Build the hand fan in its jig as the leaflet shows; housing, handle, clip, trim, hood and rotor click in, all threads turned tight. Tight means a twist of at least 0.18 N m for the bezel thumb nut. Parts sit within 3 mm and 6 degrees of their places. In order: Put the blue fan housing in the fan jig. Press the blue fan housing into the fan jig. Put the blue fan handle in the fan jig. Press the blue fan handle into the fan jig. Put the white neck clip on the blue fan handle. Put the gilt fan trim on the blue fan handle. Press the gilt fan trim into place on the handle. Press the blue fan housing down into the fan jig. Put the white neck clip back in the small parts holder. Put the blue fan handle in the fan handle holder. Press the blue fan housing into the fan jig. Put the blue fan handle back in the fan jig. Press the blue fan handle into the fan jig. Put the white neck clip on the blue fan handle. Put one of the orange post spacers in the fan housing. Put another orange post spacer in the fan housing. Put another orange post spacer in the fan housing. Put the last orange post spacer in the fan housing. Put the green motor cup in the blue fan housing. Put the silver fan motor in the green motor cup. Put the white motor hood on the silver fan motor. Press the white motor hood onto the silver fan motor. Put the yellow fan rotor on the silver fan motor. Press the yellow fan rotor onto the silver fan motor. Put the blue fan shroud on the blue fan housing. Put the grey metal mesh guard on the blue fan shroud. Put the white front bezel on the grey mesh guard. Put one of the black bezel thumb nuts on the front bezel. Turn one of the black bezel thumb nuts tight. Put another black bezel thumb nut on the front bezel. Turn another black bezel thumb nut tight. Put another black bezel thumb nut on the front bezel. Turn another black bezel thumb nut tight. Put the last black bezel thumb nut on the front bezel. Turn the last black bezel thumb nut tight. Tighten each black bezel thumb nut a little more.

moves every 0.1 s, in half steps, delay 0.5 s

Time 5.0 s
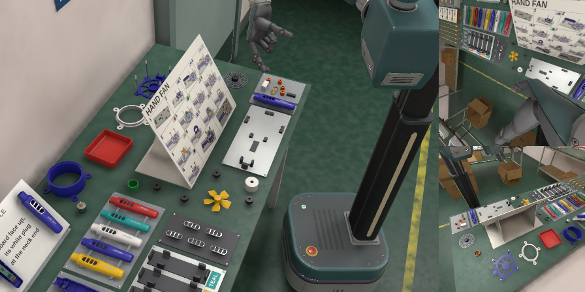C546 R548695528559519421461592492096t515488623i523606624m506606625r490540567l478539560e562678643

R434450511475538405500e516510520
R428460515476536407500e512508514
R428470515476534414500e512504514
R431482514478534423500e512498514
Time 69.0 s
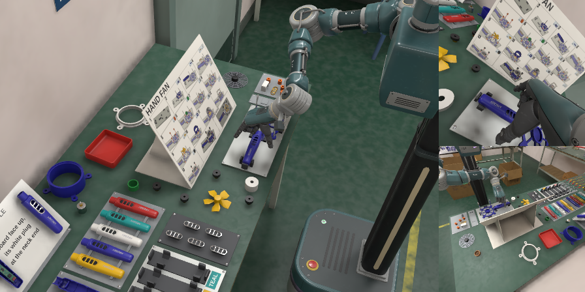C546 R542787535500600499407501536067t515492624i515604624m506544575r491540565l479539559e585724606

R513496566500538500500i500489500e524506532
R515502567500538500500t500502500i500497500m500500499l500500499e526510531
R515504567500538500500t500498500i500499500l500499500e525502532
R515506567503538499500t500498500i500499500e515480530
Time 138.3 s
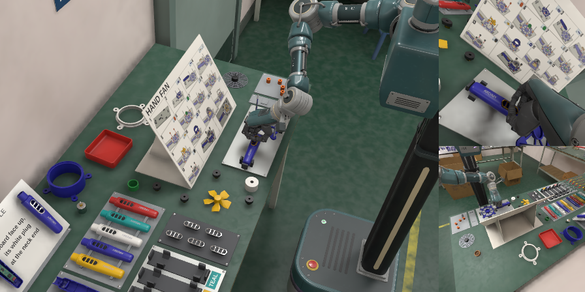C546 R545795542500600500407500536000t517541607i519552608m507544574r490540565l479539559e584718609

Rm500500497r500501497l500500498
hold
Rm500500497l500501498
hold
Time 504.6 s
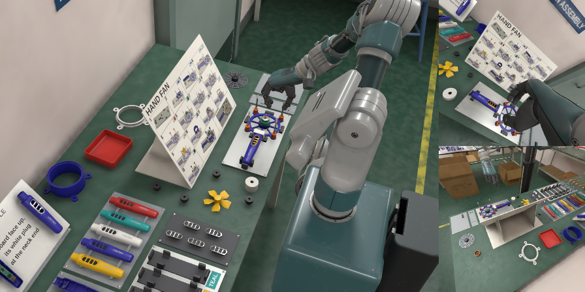C546 R557750537501600500407500536030t515525625i524569625m506569625r490540566l478539559e595638483

R481500503e490506509
R471500503504502502500e485506511
R461500505506502502500e482506512
R450500505506504502500e483508515
R442500504506504500500e480510516
R434502503506504500500e476510516
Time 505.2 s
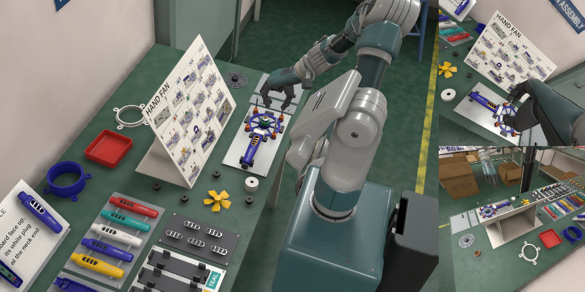C546 R556750538500600501407500537030t515525625i524569625m506569625r490540566l478539559e595638483

R428502500506506502500e473512517
R422504493504508502500e471514518
R419506486502508501500e470516520
R416510478499508497500
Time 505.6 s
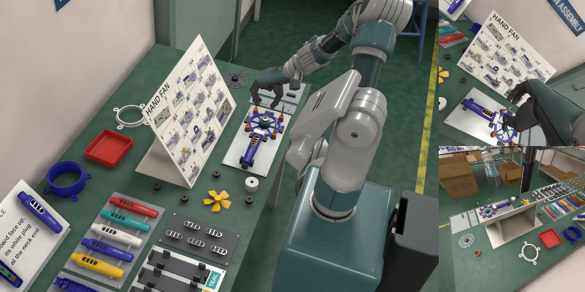C546 R547751540499600504408498539030t515525625i524569625m506569625r490540566l478539559e592638485

R415512469497508497500
R416516456495508496500
R422526439492502492500e478536526
R431538421494492489500e495556533
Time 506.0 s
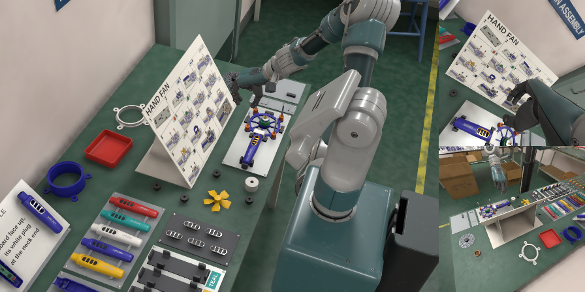C546 R531752540499600507410496543030t515525625i524569625m506569625r490540566l478539559e587640488

R440540412497484488500e517580537
R446528412502480490500e530596537
R453508422506480492500e535602530
R461490434508482492500e540606523
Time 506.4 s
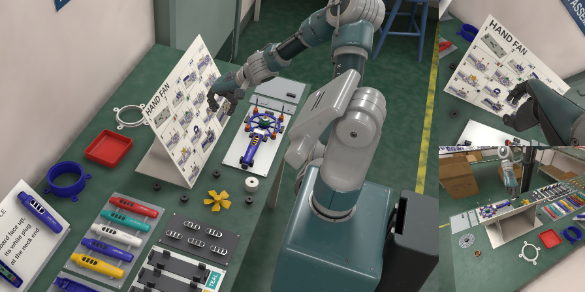C546 R514755533503600504412501547030t515525625i524569625m506569625r490540566l478539559e581644492

R470474446509486493500e537610516
R482464460509488495500e538612507
R493462471505490498500e542614498
R504462480501490503500e540616488
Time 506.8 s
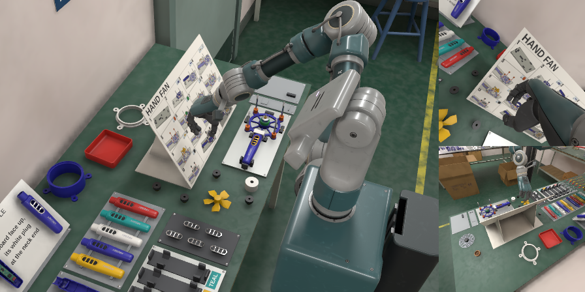C546 R501762516511599503408509537030t515525625i524569625m506569625r490540566l478539559e583659499

R515466489498492504500e543614479
R532472501494494504500e544608468
R542476504491494505500
R551482508491494507500
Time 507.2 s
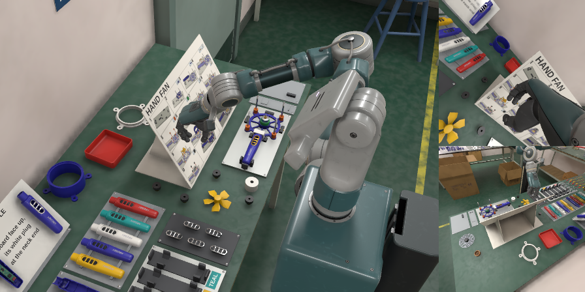C546 R496757507515598510405511528030t515525625i524569625m506569625r490540566l478539559e590681502

R558488511492496508500
R564494514492496508500
R572496515495498507500e538570440
R576500515496498505500e536564439
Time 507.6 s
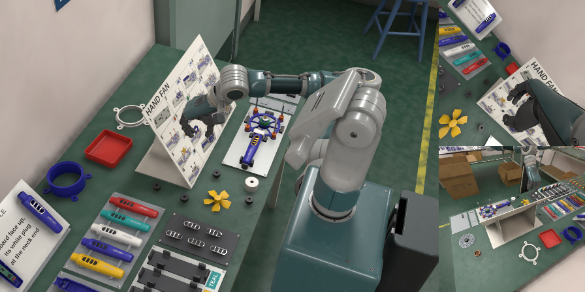C546 R500750505511599508403509523030t515525625i524569625m506569625r490540566l478539559e599704498

R578502511496500505500e535554439
R578504511497500503500e531542441
R575504508e528536444
R570506503499502502500
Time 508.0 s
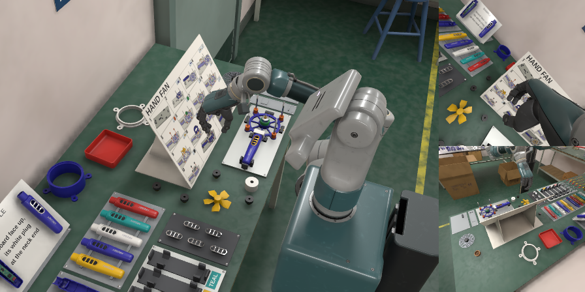C546 R512748508505600503402505519030t515525625i524569625m506569625r490540566l478539559e608722487

R563506500
R556504500
R546504500500500500500
R535504499e508514475
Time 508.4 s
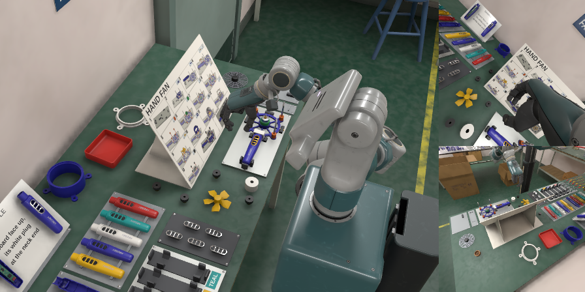C546 R528749511502600500402501519030t515525625i524569626m506569625r490540566l478539559e615733474

R523502497
R512500497
hold
hold
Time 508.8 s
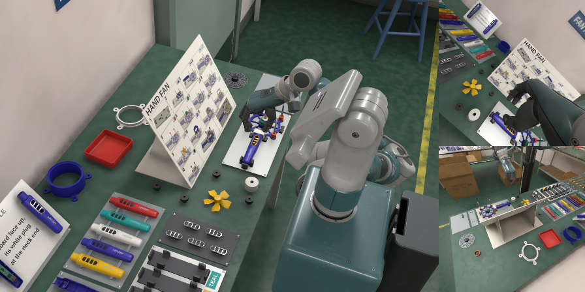C546 R541750511500600500402500520030t515525625i524569625m506569625r490540566l478539559e620738464

hold
hold
R495524491t500497500i500502500m500503501
R491550481t500492500i500508500m500509501
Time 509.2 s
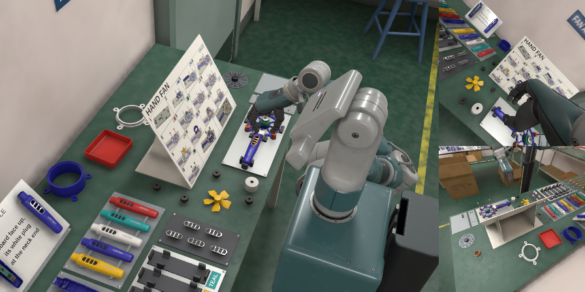C546 R545750511500600500402500520030t515525625i524569626m506569625r490540566l478539559e622740460

R486574472t500489500i500511500m500511501
R483586467m500508500
R482594466502502501500
R483590467
R486572472
R489552480
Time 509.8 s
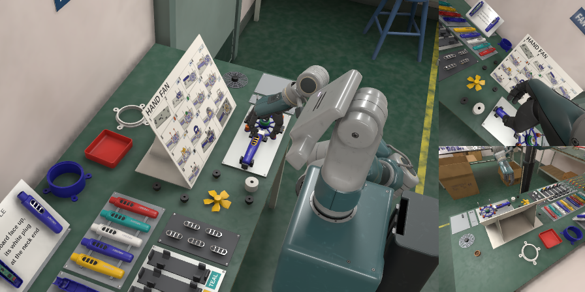C546 R545755510501600500402501520036t515522625i524572626m506572626r490540566l478539559e622742457

R492534488
R497522492
R498510495
hold
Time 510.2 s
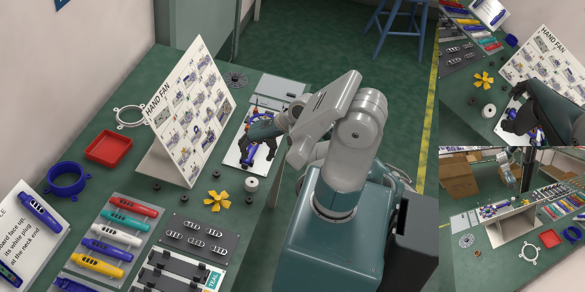C546 R541774503500600501402500521052t515514625i524580625m506580626r490540566l478539559e622748447

hold
hold
hold
R501518498
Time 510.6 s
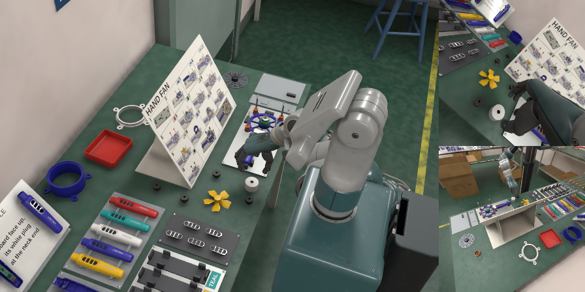C546 R540782501500600501402500520052t515513625i524581625m506580626r490540566l478539559e621750443

R501540498500498500500
R501552498
R498552499
R498542499
R499532497
R501520498
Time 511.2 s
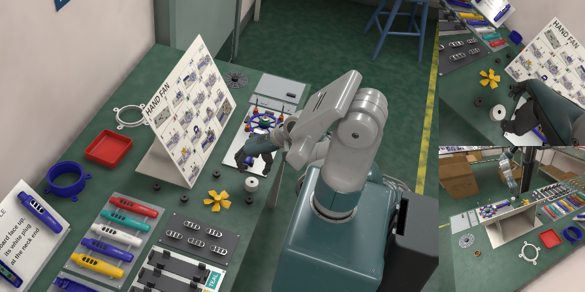C546 R540784500500600501402500520052t515513625i524581625m506580626r490540566l478539559e621751442

R501514498
hold
R498502499
hold
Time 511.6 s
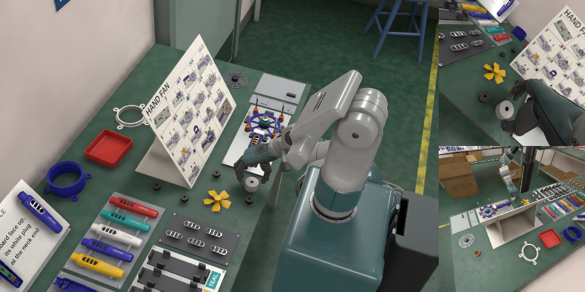C546 R540794501500600501402500520052t515513625i524581625m506580626r490540566l478539559e620753439

hold
hold
Rt500506500i500495500m500495500
hold
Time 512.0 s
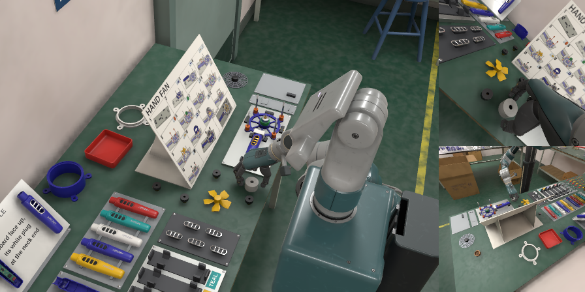C546 R540798500500600501402500520052t515513625i524581625m506580626r490540566l478539559e619753438

Rt500506500i500495500m500495500
Rt500505500i500495500m500494500
Rt500505500i500494500m500494500
Rt500505500i500494500m500494500
Rt500503499i500499499m500499499
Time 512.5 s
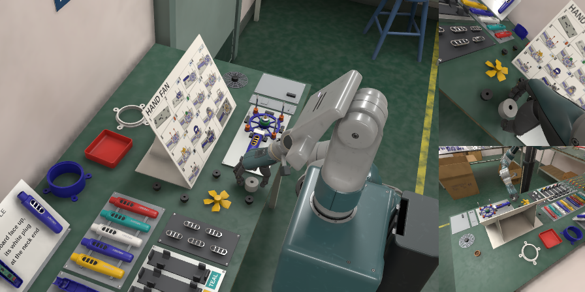C546 R540798501500600501402500520047t515516625i524578626m506578626r490540566l478539559e619753439

Rt501510498i499497499m500497498r500500499l500500499
Rt501517496i499494499m500494498r500500497l501500497
Rt501519495i499491498m500491497
R499490497r500500497
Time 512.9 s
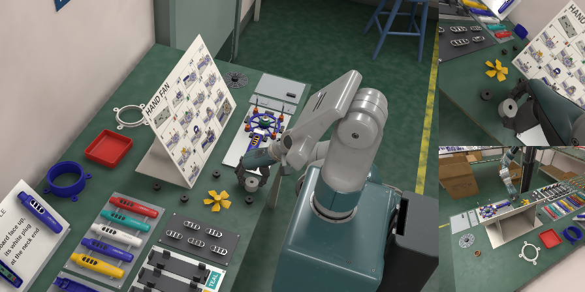C546 R540798501500600501402500520037t515520625i524572626m506572626r490540566l478539559e619753439

R499474497i499490498m499490497r500500497l500500498
R501456507l500500498
R505440524500502500500r500500497l500500498e500490530
R510438550500504500500r500500497l501501498
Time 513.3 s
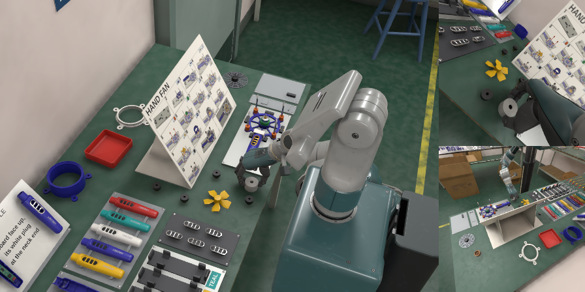C546 R540798501500600501402500520035t515523624i524572625m506572625r490540564l479539558e619753439

R514448575500506500500
R520462591500508500500r500501497l500501498
R522468598500508500500
R522470598500508500500
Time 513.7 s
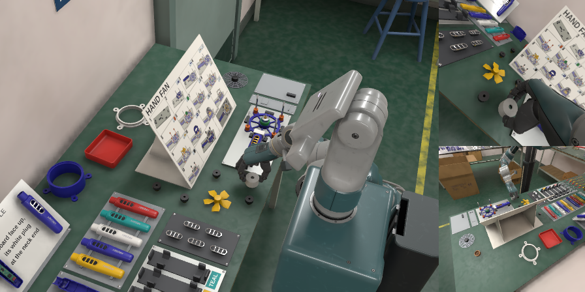C546 R540791502500600501402500520034t515523624i524572625m506571625r490540561l479540555e620752440

R520472597501508498500r499501499l500501499
R520472597501508498500
R522472598500506500500
R522472598502506501500r500502499l500500499
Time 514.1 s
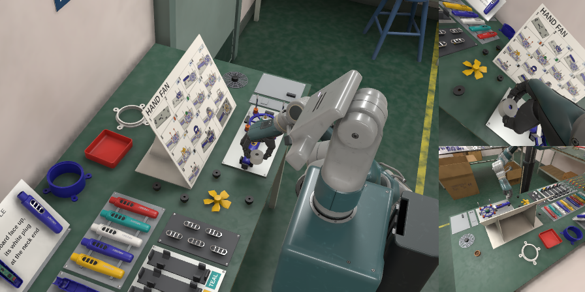C546 R544782518500600501403500524034t515523624i524572625m506571625r491541558l479541553e619749451

R522472598503508499500
R521482594503508499500
R520500591503508499500
R517522572
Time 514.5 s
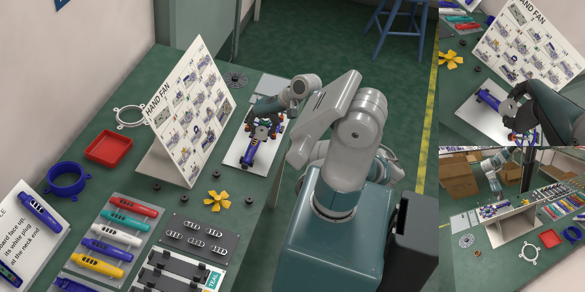C546 R548776539501600500404501530034t515523624i524572625m506571625r490542557l478542551e615744464

R510538543501504498500
R505540515
R502528501
R502516496502500501500
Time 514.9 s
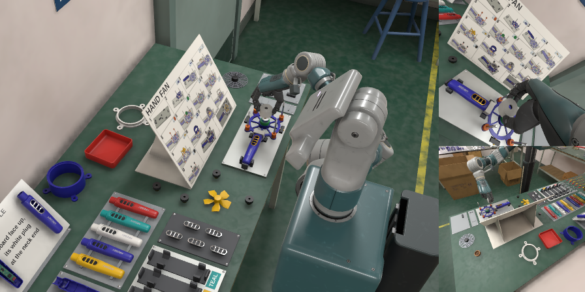C546 R553772559500600500406500534034t515523624i524572625m506571625r490543556l478542551e609736477

hold
R499502497
hold
hold
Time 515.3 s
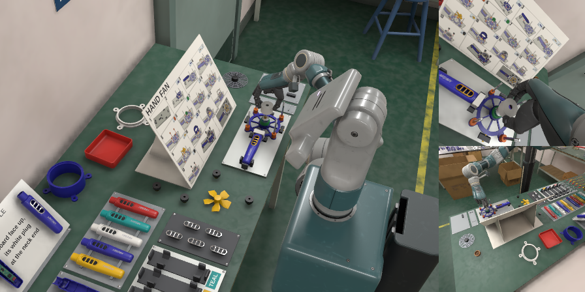C546 R555779568501600500407501537034t515523624i524572625m506571625r490543556l478542551e603733484

hold
R501504498499500502500
R501510498498500504500
R501516498
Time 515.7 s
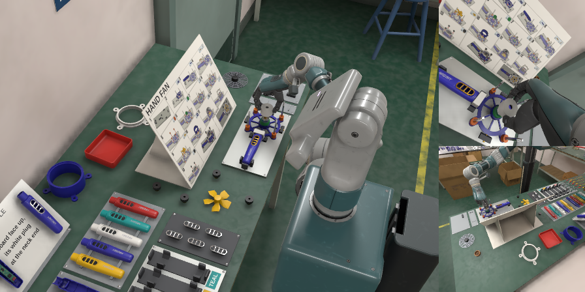C546 R555780568501600501407500537034t515523624i524572625m506571625r490543556l478542551e603734483

R501520498
R500526496
R500528496
R500526496
R501522498
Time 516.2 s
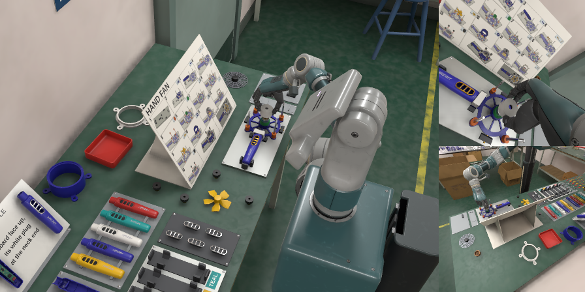C546 R555782568499600500407499537034t515523624i524572625m506571625r490543556l478542551e602734483

R501516498
R501512498
hold
R500500496
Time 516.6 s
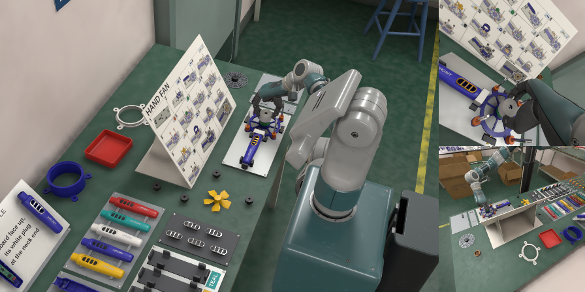C546 R555788568499600500407499537034t515523624i524572625m506571625r490543556l478542551e601736483

hold
hold
hold
Rt501509498i499495499m500496499
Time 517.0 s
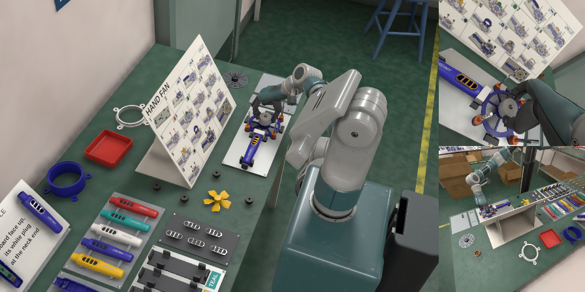C546 R555791568499600500407499537034t515523624i524572625m506571625r490543556l478542551e599737483

Rt500499500i500499500m500499500
Ri500501500m500501500
Rt500499500i500502500m500502500
Rt500499500i500503500m500502500
Rt500498500i500503500m500503500
Rt500495500i500504500m500505500r500498504l500499503
Rr500499503
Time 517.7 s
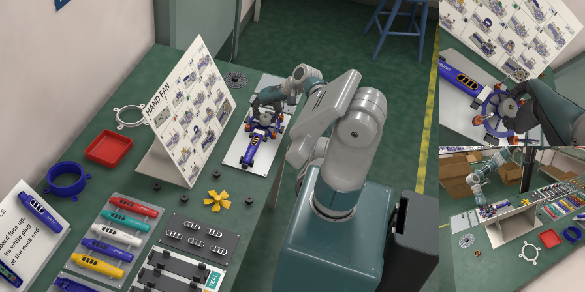C546 R555791568499600500407499537035t515521624i524572625m506571625r490543556l478542551e599737483

Rr500498507l501498506
Rr500500504l501499504
R501492498m501500500r500500504l500500503
R501478498r500500502l500500502
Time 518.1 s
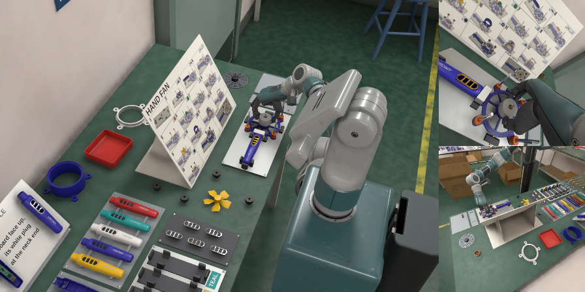C546 R555791568499600500407499537040t515519624i524575625m506574625r490543556l478542551e599737483

R502470496r500500502
R500474496
R499484497r500499501l501500501
Rr500499501
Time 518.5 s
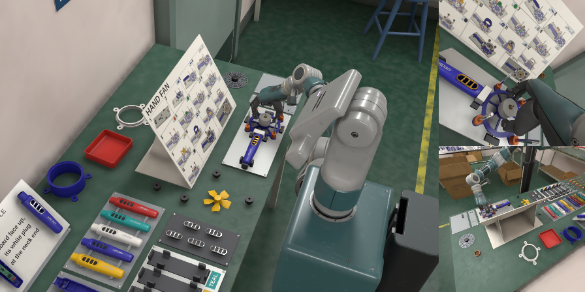C546 R555791568499600500407499537048t515515624i524578625m506578625r490541562l478539556e599737483

Rr500499501
Rl500500501
R502498496
Rt500506500i499494500m500494500
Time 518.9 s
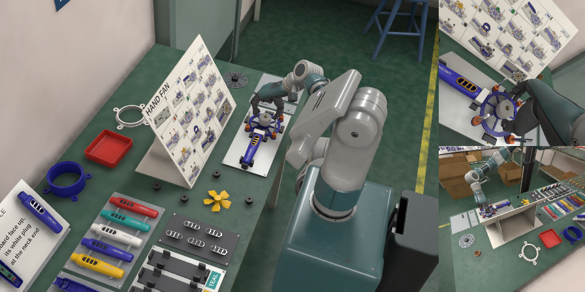C546 R555787568499600500407499537048t515515624i524578625m507578625r490541564l478539558e601736483

Rt500511500i499489500m500489500
Rt500512500i500488500m500488500
Rt500511500i500488500m500488500
Rt500509500i500494500m500494500
Rt500503500i500496500m500496500
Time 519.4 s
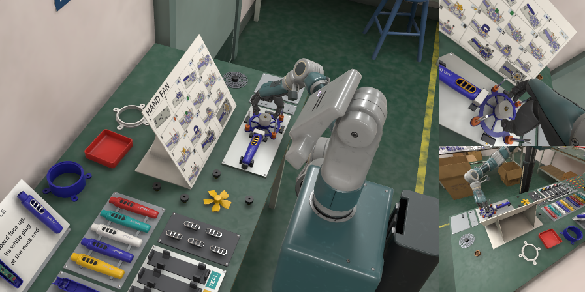C546 R555786568499600500407499537048t515515624i524578625m507578625r490540566l479539560e601736483

hold
Rt501503499i500497499m500496499l500500499
R500502496t500502500i500499500m500499500l500499500
R498512495501500498500t501505499i499498499m499498499
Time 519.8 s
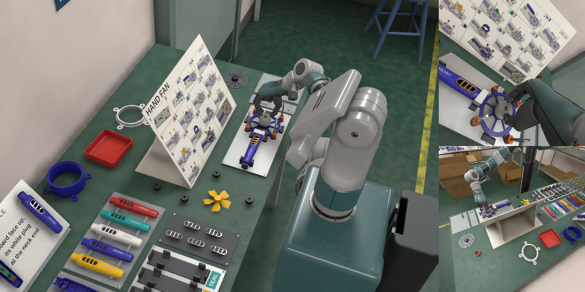C546 R555786568499600500407499537020t515529624i524563626m507563626r490540566l479539560e601736483

R498518495t500500501i500501500m500501500
R500520496501500498500t500499500l501500500
R502524496
R503530497m500502501
R503532497t499499501i500502501m500502501
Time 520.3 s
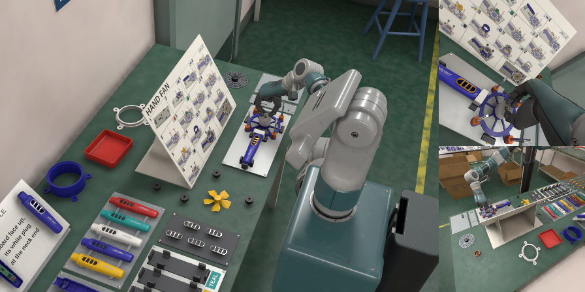C546 R555786568499600500407499537012t515533624i524560625m507559625r490540566l478539559e601736483

Rt499499501m500501501
Rt500506499i500499500m500498499r500500499l500501499
Rt501512496i499495498m499495497r500500497l500500497
Rm499495498
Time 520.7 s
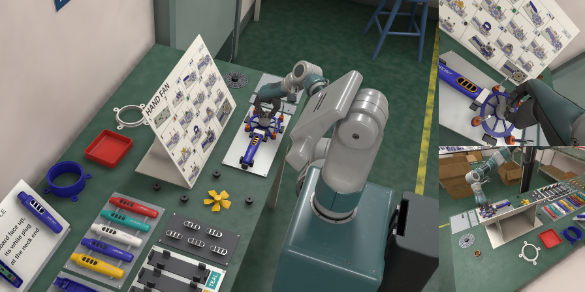C546 R555788568500600501407500537011t516533624i523559625m507559625r490540566l479539560e600736483

R502532494t500510497i499496499m500498499r500500497l501500497
Rt499510498i500498500m500499500r500500497
Rt499511497i500497500m500497500l501501498
R498524495t499510497i500498500m500498500r500500497l500500498
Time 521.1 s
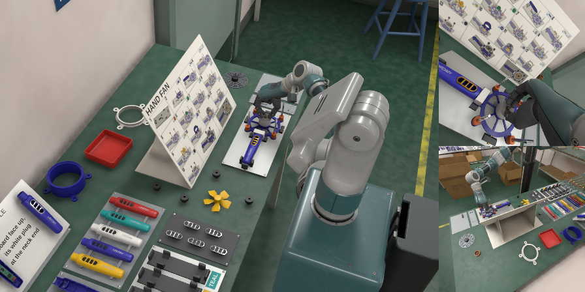C546 R555788568500600501407500537011t516534624i524559625m506559625r490540566l479539559e599736484

R495516496t499508498i500499500l500500498
R495508496t499502500i500501501m500501501r500501497l500500498
R495502496t499494502i501506502m500505502l500501498
R495500496t499494502r499501501l500501501
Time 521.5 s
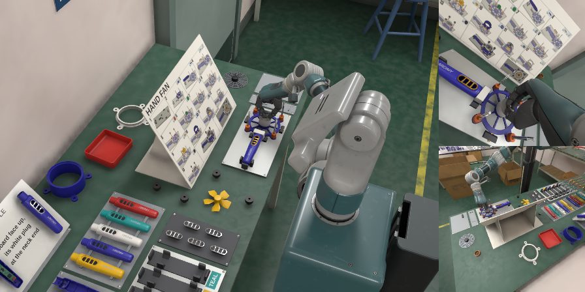C546 R556788568500600501407500537003t517537623i523555624m506555623r490540562l479539556e599736484

Rr499500504l500500503
Rr500500505l500499504
hold
hold
